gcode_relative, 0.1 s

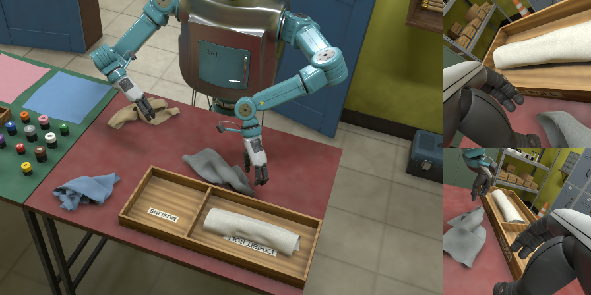R 505 -155 935, -12 39 -91, 68 70 21, 47, tips 15 16 124, 21 77 125, 4 78 125. L 577 233 845, 0 0 -100, -70 -71 0, 46, tips 15 -17 124, 21 -77 125, 4 -77 125. Base. Camera 1644 384 2025, -69 -17 -70, -29 95 6

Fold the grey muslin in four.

T1 G91 G1 X-0.1 Y3.4 Z-3.4 A-1.5 B-1.2 C2.8 S46.8
T2 G91 G1 X-4.7 Y1.7 Z4.3 A-0.2 B0.2 C-2.9 S46.4
